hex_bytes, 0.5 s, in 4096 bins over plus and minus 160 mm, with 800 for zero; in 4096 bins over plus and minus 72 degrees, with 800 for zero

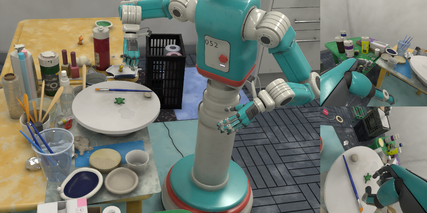R -70 628 1100, -23 97 7, 30 14 -94, 11, tips 11 16 72, 11 46 73, 4 29 49, -7 26 44, -14 26 39. L 199 641 865, -78 53 34, 37 -4 93, 63, tips 10 8 81, 14 -69 82, 3 -70 83, -8 -70 80, -19 -69 68. Camera 793, 2 58 82, 100 -4 0

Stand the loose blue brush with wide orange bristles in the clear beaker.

9128C4AA67209319C4D24800800800800800800800800800800800800800800800800800800800800800000800800800800800800800800800800800800800800800
